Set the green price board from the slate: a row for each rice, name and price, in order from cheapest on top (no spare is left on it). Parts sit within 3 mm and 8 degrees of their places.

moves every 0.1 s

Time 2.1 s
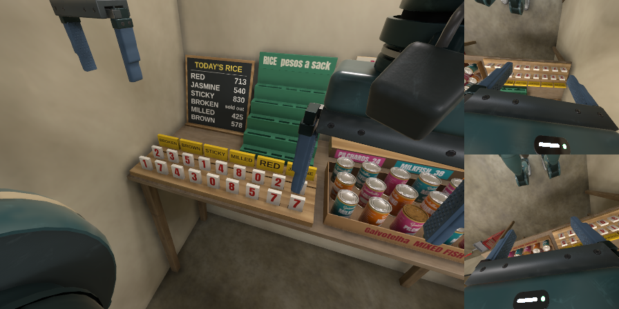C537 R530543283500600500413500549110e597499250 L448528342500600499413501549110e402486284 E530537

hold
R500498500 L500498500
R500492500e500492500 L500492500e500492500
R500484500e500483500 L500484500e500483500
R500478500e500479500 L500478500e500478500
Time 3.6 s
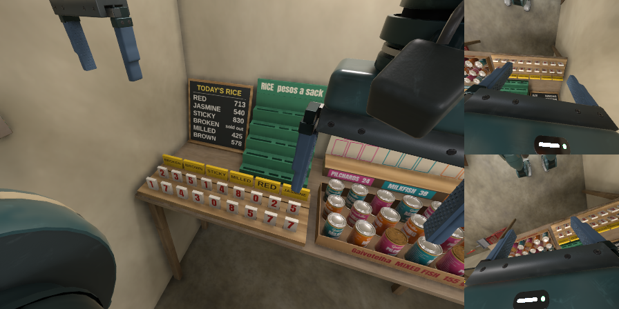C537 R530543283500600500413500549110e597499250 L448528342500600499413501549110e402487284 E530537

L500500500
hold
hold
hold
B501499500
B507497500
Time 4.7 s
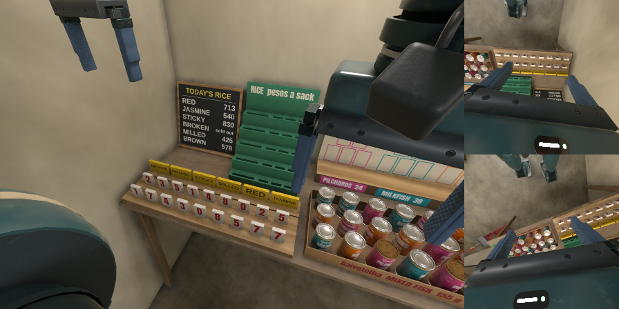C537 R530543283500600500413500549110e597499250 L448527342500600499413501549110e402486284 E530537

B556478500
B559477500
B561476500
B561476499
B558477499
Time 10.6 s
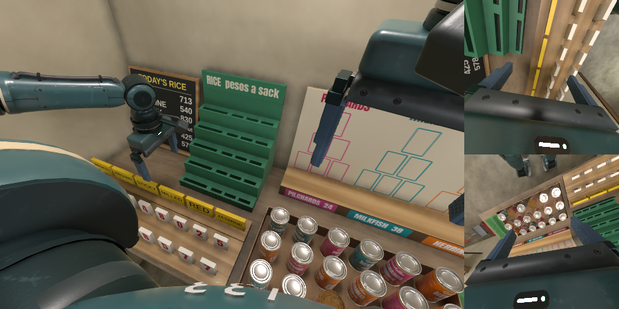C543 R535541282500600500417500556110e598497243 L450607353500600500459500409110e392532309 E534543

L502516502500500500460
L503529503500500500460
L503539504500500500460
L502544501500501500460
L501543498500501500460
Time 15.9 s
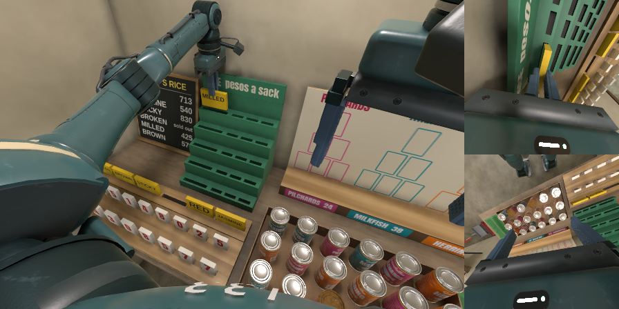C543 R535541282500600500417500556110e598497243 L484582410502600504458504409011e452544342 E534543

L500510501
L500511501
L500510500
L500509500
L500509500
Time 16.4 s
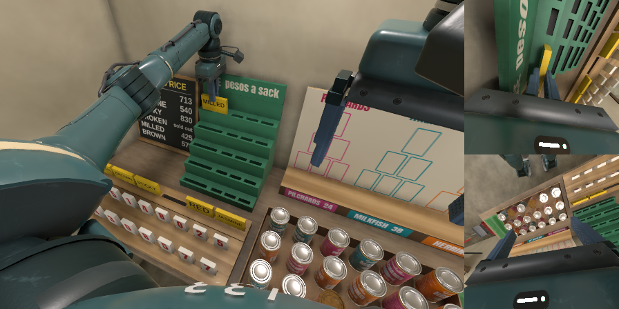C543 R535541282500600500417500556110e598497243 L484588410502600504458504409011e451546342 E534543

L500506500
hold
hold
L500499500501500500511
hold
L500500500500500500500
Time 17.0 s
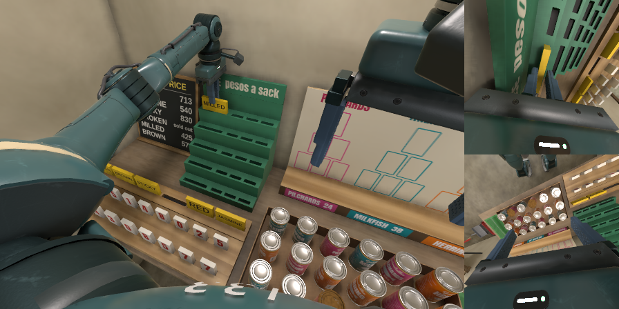C543 R535541282500600500417500556110e598497243 L484589410502600505458505409022e451548341 E534543

hold
L500499500
L500493499
L499485497500500500506
L492476489
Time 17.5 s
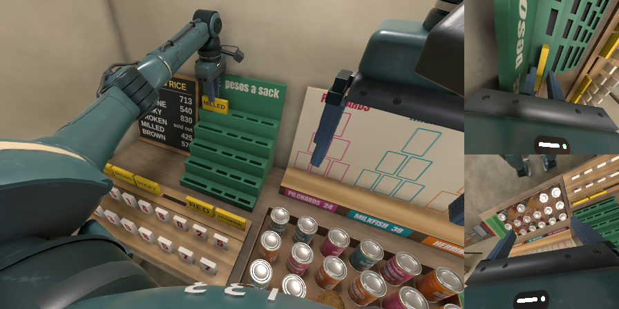C543 R535541282500600500417500556110e598497243 L484586410502600505458505409022e450546341 E534543

L484474479
L475489470
L470508463
L469522462e443515479
L471529463
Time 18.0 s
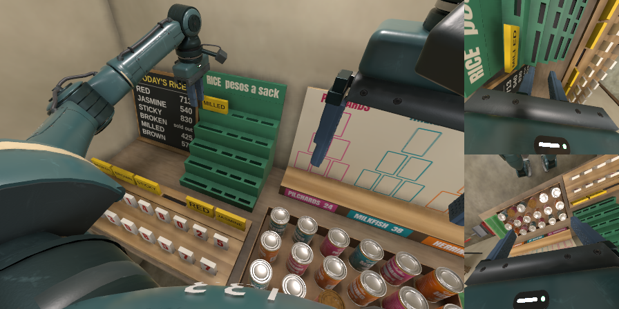C543 R535541282500600500417500556110e598497243 L472584393502600505458505409028e426552335 E534543

L472533464498500501500
L473533465
L473533466498500500500
L473533465497500500500
L473532465
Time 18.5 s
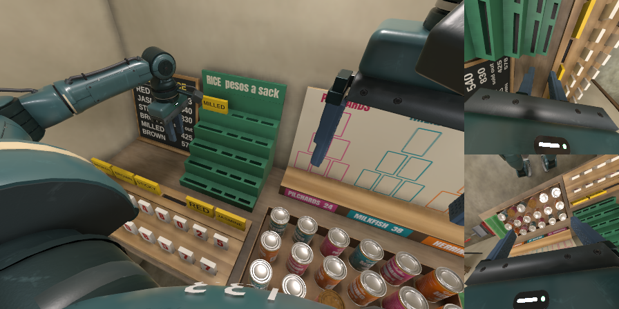C543 R535541282500600500417500556110e598497243 L456602374501600502458502409028e402550320 E534543

L473532466
L473532466498500500500
L473532466
L473532466
L474533467499500500500
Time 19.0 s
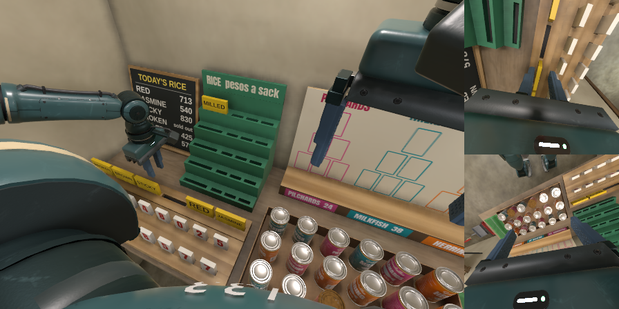C543 R535541282500600500417500556110e598497243 L441620354501600500458500409028e391532308 E534543

L477533470
L481533474
L487526481
L494517489
L497509496
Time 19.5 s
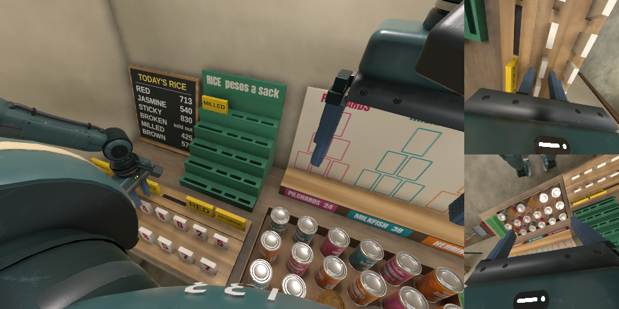C543 R535541282500600500417500556110e598497243 L432635342501600499459500409028e390528306 E534543

hold
hold
L501500500
hold
L500505500
L500509500500500501500
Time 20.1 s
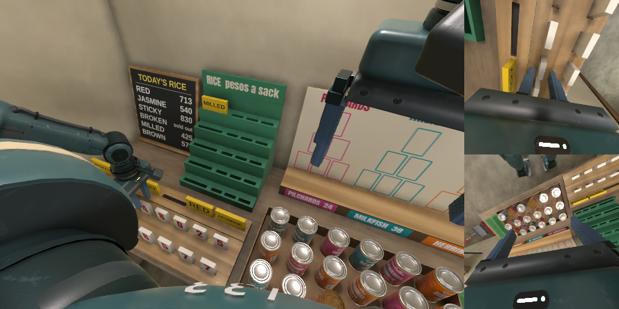C543 R535541282500600500417500556110e598496243 L432637342501600499459500409028e390529307 E534543

L500511500
L500511500
L500507500
hold
hold
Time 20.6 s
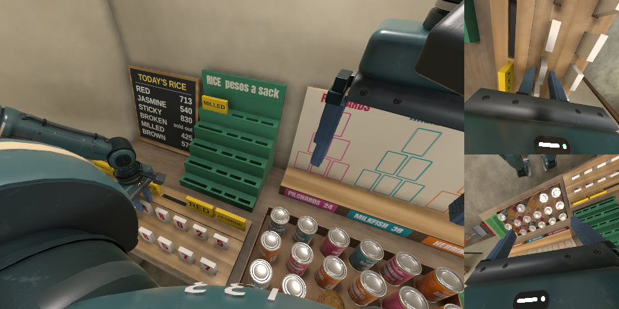C543 R535541282500600500417500556110e598496243 L432641342500600499459499409028e391532308 E534543

L500500500500500500478
hold
hold
hold
hold
hold
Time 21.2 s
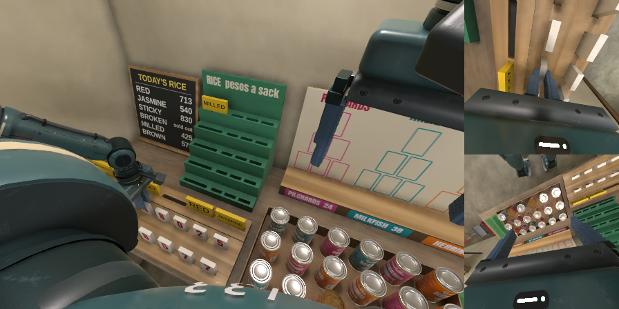C543 R535541282500600500417500556110e598497243 L432641342500600499459499409011e391532308 E534543

L500498500
L500493500
L500486500
L501477501
L502469503e496484490
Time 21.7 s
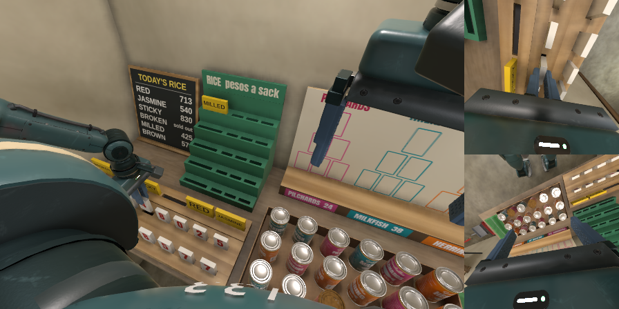C543 R535541282500600500417500556110e598497243 L432635342500600499459499409011e390528306 E534543

L506460508
L511454515
L520458520
L530464525
L536471527501500500500
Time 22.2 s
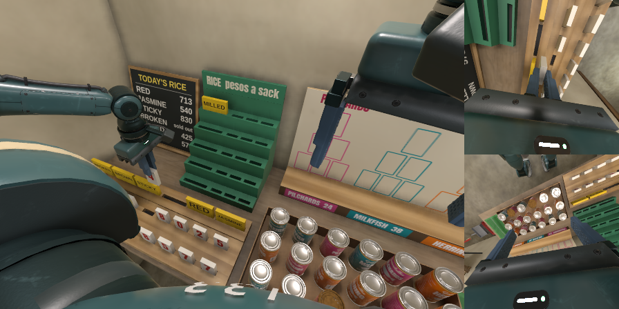C543 R535541282500600500417500556110e598497243 L443611353500600499458499409011e390527305 E534543

L539474527
L540476527501500499500
L540476528501500499500
L540477528502500500500
L540476528
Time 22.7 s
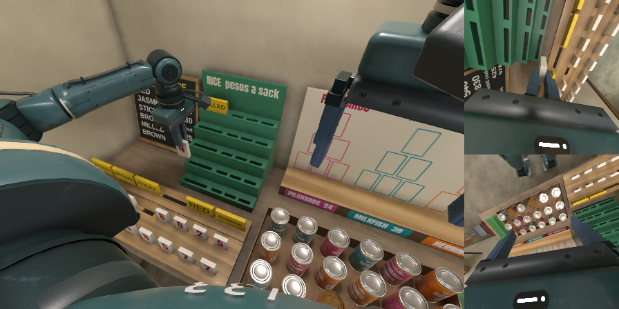C543 R535541282500600500417500556110e599497243 L465598368501600502458502409011e403551321 E534543

L541476528501500500500
L540477527e547509528
L540477526502500499500e543494525
L541476528e543483523
L540478529e546481520
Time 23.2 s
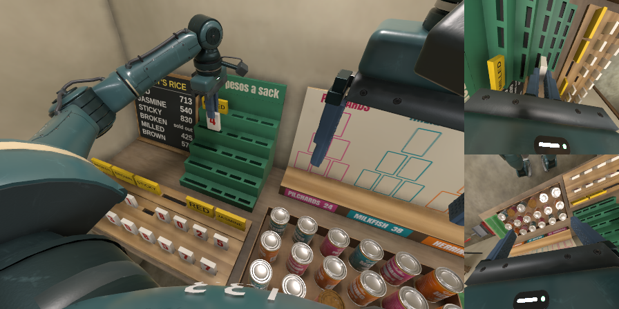C543 R535541282500600500417500556110e598497243 L488584384501600503458504409011e429554336 E534543

L539481531
L535492533
L530503534
L520509528
L510510518
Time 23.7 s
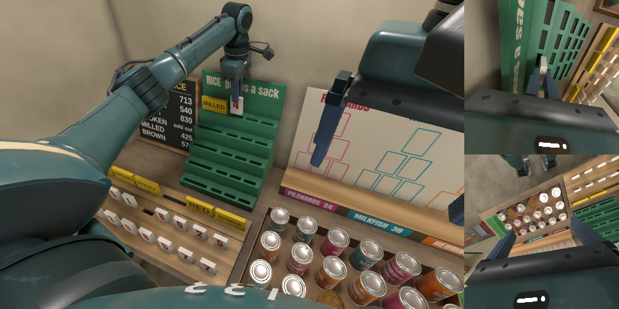C543 R535541282500600500417500556110e598497243 L504583400501600503458504409011e455546342 E534543

L503506509
hold
hold
hold
hold
L500504500
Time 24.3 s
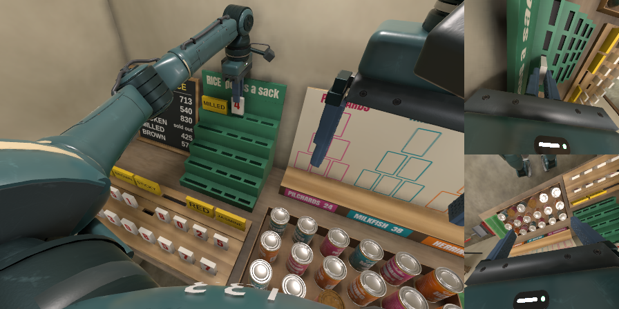C543 R535541282500600500417500556110e598497243 L504584401502600504458505409011e458546342 E534543

L501507500
L501508500
L500508500
L500510500
L500510500
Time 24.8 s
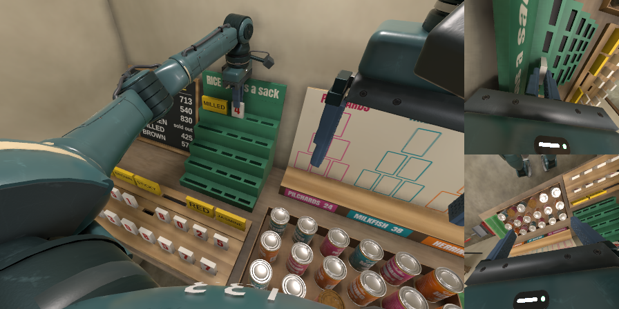C543 R535541282500600500417500556110e598497243 L504589401502600504458504409011e457548341 E534543

L500506500
hold
hold
L500499500500501500511
hold
L500500500500500500500
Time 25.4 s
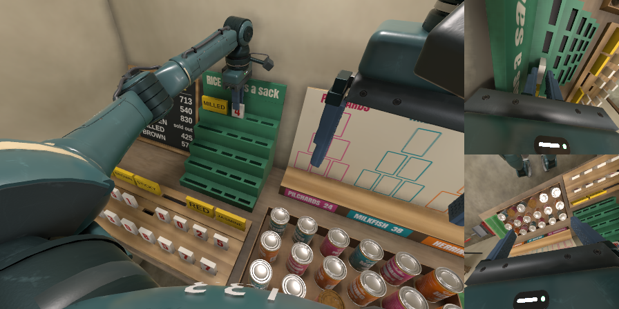C543 R535541282500600500417500556110e598497243 L504589401502600504458504410022e457549341 E534543

hold
L500499500
L500493500
L499485498500500500506
L496477488
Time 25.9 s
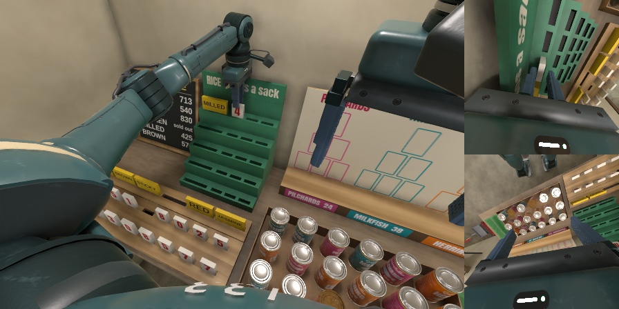C543 R535541282500600500417500556110e598497243 L504586401502600504458504409026e457548341 E534543

L492474476
L487488464e460503497
L484507457e453507494
L484522455e455513490
L486530457
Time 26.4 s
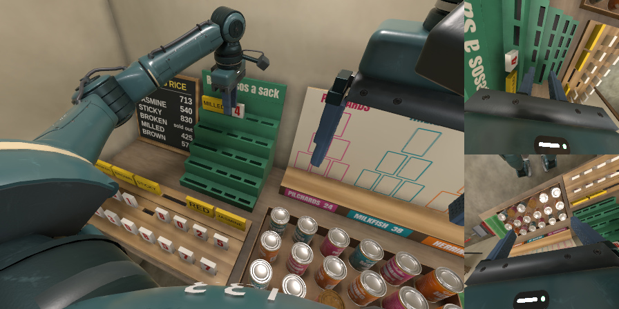C543 R535541282500600500417500556110e599497243 L498584382502600505458505410028e437551339 E534543

L486534458498500501500
L486533459
L486533459498500500500
L486534458498499500500
L487533459498499500500
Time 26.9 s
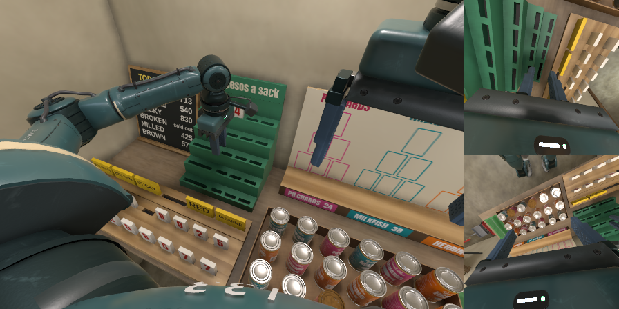C543 R535541282500600500417500556110e598497243 L490602358501600503458503409028e419557331 E534543

L487532460498500501500
L486533459
L486533459498500500500
L487532460
L487533462
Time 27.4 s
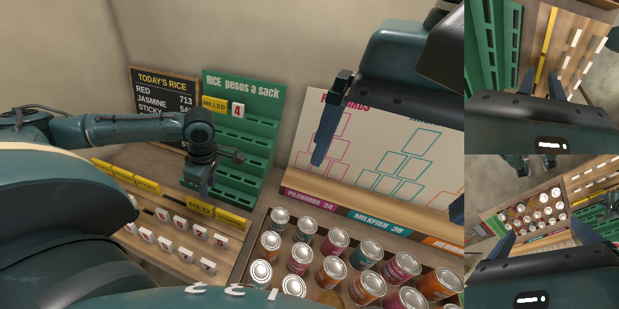C543 R535541282500600500417500556110e598497243 L482620335500600500458500409028e408558323 E534543

L488534465
L489533469
L492526479
L495517489
L498508496
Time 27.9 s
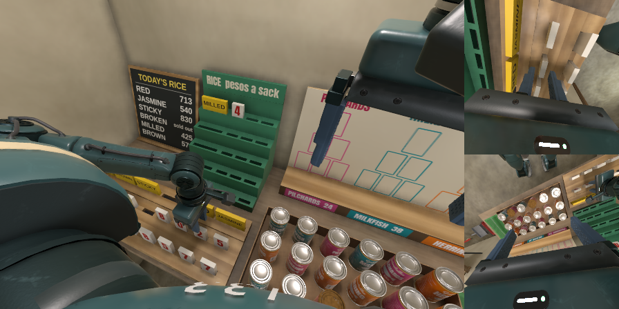C543 R535541282500600500417500556110e598496243 L477635321501600500458500409028e404560319 E534543

hold
hold
L500505500500500501500
L500510500
L500512499
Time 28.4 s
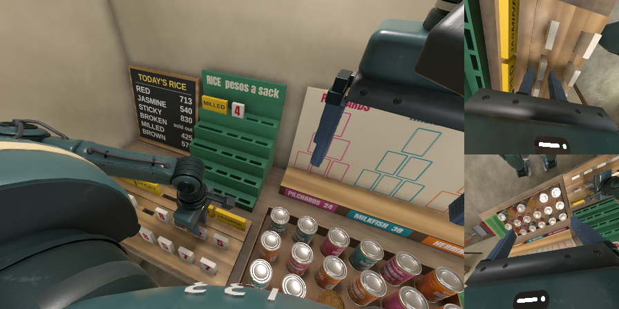C543 R535541282500600500417500556110e598496243 L477638321500600499458499409028e404561319 E534543

L500511500
L500506500
hold
L500500500
L500500500500500500478
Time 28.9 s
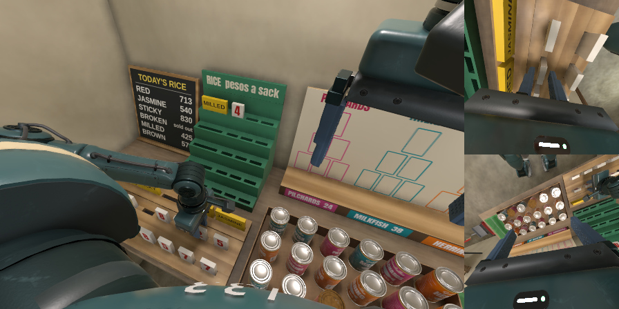C543 R535541282500600500417500556110e598496243 L477641321500600499458499409028e405563319 E534543

hold
hold
hold
hold
hold
L500497500
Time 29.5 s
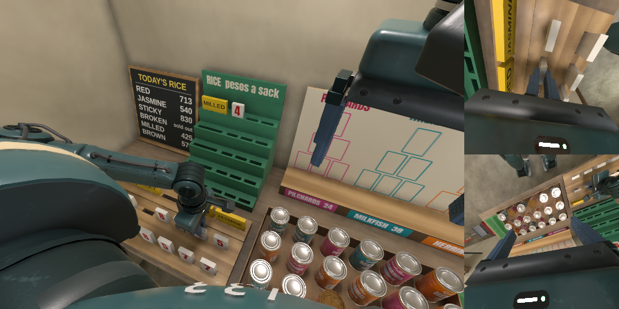C543 R535541282500600500417500556110e598496243 L477641321500600499458499409011e405563319 E534543

L500491500
L500483500
L500477501
L502469504
L505460510
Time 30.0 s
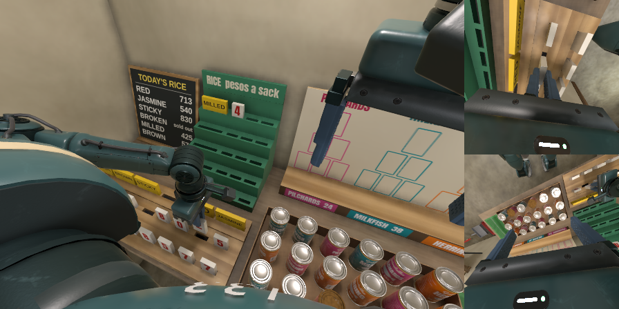C543 R535541282500600500417500556110e598496243 L477628322500600500458500409011e404559319 E534543

L509456517
L513460525
L517465532
L520470536e522501517
L521473538501500499500e525501517
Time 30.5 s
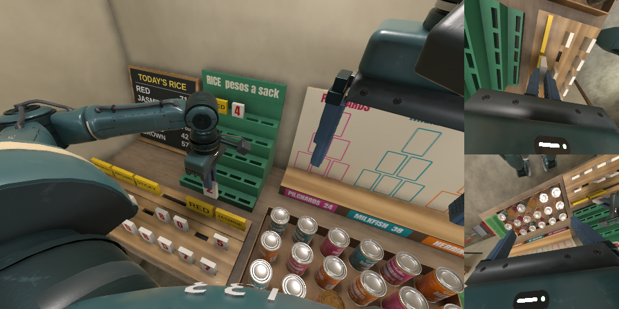C543 R535541282500600500417500556110e598497243 L486608339500600500458500409011e411557326 E534543

L521474539502500499500
L521475539
L521475539
L521475539502500500500
L521475539
